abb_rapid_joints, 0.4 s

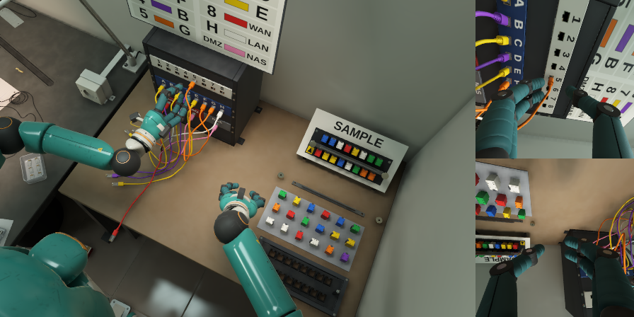R joints 60 83 -54 124 57 -56 -38, 509 -269 195, 62 15 -77, -24 97 0, 31, tips 0 -25 146, 12 23 146, -12 23 146. L joints 76 30 -72 95 -21 -75 -77, 646 -7 292, 100 -8 3, -2 18 98, 31, tips 0 25 145, 12 -23 147, -12 -24 146. Torso joints 481. Base. Camera 160 -395 1171, 40 17 -90, 46 -89 3
T_ROB_R: MoveAbsJ [60.2,83.2,-54.3,123.7,57.4,-56.1,-37.9], vmax, fine, tool0;
T_ROB_R: g_MoveTo 30.8;
T_ROB_R: Set_thumb [0.0,-24.6,145.6];
T_ROB_R: Set_index [11.5,23.4,146.5];
T_ROB_R: Set_middle [-11.5,23.2,146.3];
T_ROB_L: MoveAbsJ [75.6,29.6,-71.6,95.2,-20.9,-74.7,-76.5], vmax, fine, tool0;
T_ROB_L: g_MoveTo 31.2;
T_ROB_L: Set_thumb [0.0,24.7,145.2];
T_ROB_L: Set_index [11.5,-23.3,146.7];
T_ROB_L: Set_middle [-11.5,-23.9,146.3];
Set_torso [480.8];
Set_base [0.0,0.0,0.0];

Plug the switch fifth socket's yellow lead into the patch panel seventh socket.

T_ROB_R: MoveAbsJ [60.1,83.1,-54.4,123.6,57.4,-56.2,-37.9], vmax, fine, tool0;
T_ROB_R: g_MoveTo 30.4;
T_ROB_R: Set_thumb [0.0,-24.9,145.2];
T_ROB_R: Set_index [11.5,23.5,146.4];
T_ROB_R: Set_middle [-11.5,22.7,146.3];
T_ROB_L: MoveAbsJ [82.8,34.9,-81.1,101.4,-12.2,-79.1,-99.2], vmax, fine, tool0;
T_ROB_L: g_MoveTo 30.9;
T_ROB_L: Set_thumb [0.0,25.1,145.3];
T_ROB_L: Set_index [11.5,-23.7,146.1];
T_ROB_L: Set_middle [-11.5,-23.6,146.2];
